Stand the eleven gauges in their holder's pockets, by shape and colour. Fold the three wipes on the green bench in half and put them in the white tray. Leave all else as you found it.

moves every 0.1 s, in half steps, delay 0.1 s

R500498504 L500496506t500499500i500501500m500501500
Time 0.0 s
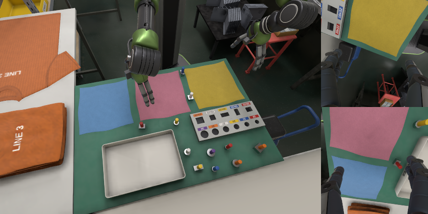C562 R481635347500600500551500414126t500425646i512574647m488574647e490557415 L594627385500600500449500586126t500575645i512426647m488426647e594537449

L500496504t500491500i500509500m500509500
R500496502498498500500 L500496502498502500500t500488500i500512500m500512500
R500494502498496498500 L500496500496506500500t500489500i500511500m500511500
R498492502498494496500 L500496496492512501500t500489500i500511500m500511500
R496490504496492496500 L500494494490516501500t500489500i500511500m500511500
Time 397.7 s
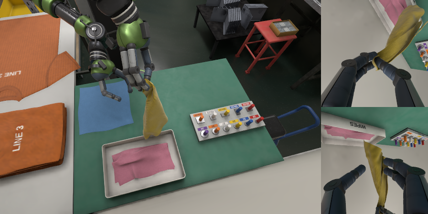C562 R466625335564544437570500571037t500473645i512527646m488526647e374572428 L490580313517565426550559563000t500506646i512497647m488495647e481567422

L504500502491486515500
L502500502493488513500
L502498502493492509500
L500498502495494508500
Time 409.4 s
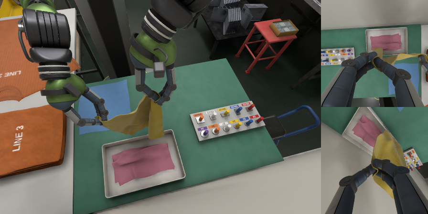C562 R457600297542587474543506590000t500496646i512504647m488505648e395567399 L499580304507595468401503486000t500506646i512497647m488495647e495558403

R495482486505492512500 L504504494509458515500
R495482486503492512500 L504504494509458515500
R495482486503490512500 L504506494509458513500
R495484486503490514500 L504506494507458513500
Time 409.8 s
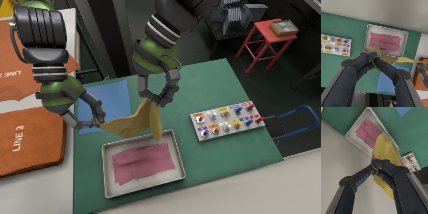C562 R456597294537590477539507592000t500496646i512504647m488505648e397565395 L500581303506597475407496464000t500506646i512497647m488495647e496558402

R495484486503490514500 L504508494507458511500
R497484486503490512500 L504508494505458510500
R497484488503490512500 L502508494505458510500
R497484488501490512500 L504510494503458510500
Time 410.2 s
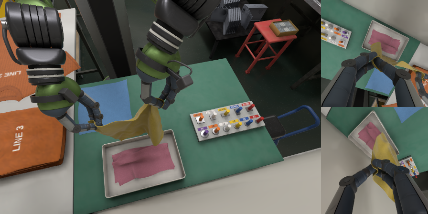C562 R456595292532593481533508594000t500496646i512504646m488505648e399563391 L501583301505598480418493443000t500506646i512497647m488495647e495558403

R497486488501488512500 L502510494503458508500
R497486488501488512500 L504510494503458508500
R497486490501488512500 L504510494501458508500
R497488490501488510500 L504510494502458506500
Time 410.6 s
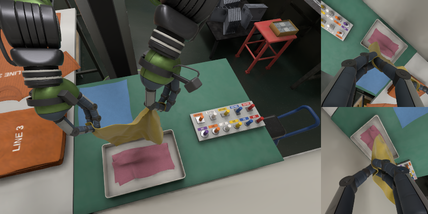C562 R455593290526595484527509596000t500496646i512504646m488505648e401561388 L502585300504599484433490426000t500506646i512497647m488496647e495559403

R497488492501488510500 L502512496502460506500
R499488492499488510500 L502510496502462506500
R499490492499490510500 L502510496502462506500
R498492494499490508500 L502510494502464506500
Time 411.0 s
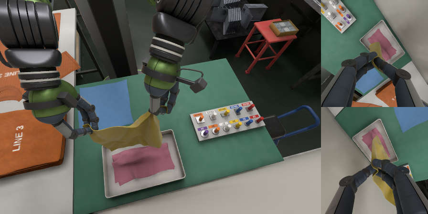C562 R455592288522596486520510597000t500496646i512504646m488505648e402560385 L502587299503599486451489413000t500506646i512497647m488496647e494559404

R498492494499490508500 L502510494502466504500
R498492494500490506500 L502508496500470504500
R500494496500490506500 L502506496500472502500
R500494496500492504500 L502506498500476502500
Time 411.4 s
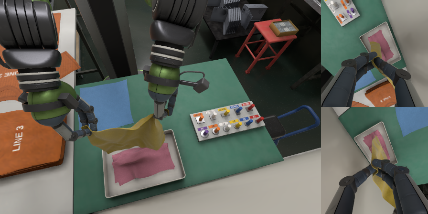C562 R455591287519597486514511598000t500496646i512504646m488505648e403559384 L503589298503599487468489406000t500506646i512497647m488496647e493559404

R500494498500494504500 L502504498500478502500
R500494498500494504500 L502504500500482502500
L500502500500486502500
R500498500500496502500 L500502502500490502500
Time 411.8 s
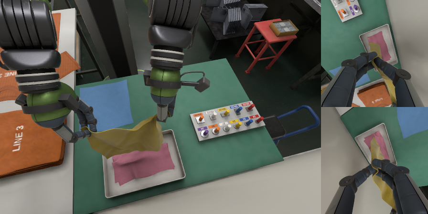C562 R455590286517598487510511599000t500496646i512504646m488505648e404558383 L503590297503599488480488403000t500506646i512497647m488496647e492560404

L500500502500492502500
L500500502
hold
hold
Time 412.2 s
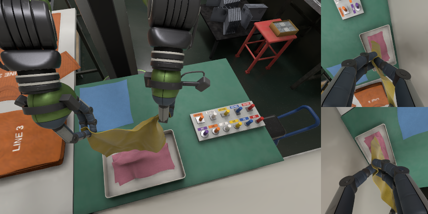C562 R455590286516598487509511599000t500496646i512504646m488505648e404558383 L504590297503599488484488402000t500506646i512497647m488496647e492560404

L498498502
hold
hold
hold
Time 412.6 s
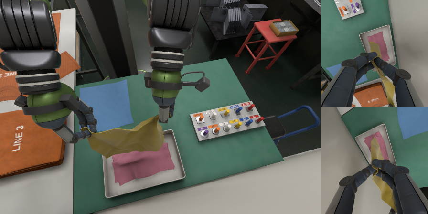C562 R455590286516598487509511599000t500496646i512504646m488505648e404558383 L503590297503599488484488402000t500506646i512497647m488496647e492560404

hold
hold
hold
hold
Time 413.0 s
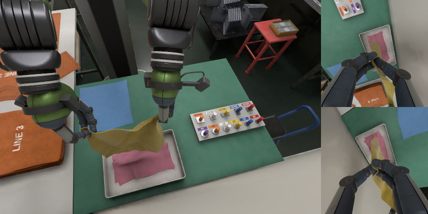C562 R455590286516598487509511599000t500496646i512504646m488505648e404558383 L503590297503599488484488402000t500506646i512497647m488496647e492560404

hold
hold
R498496502
hold
Re502504496 Le500504494
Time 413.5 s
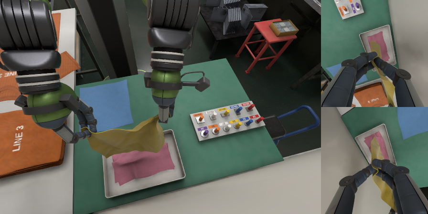C562 R455590286516598487509511599000t500496646i512504646m488505648e404558383 L503590297503599488484488402000t500506646i512497647m488496647e492560404

Re502510494 Le501510492
Re505516492 L500496502e501516490
Re505520492 Le501520488
Re507524491 Le503524486
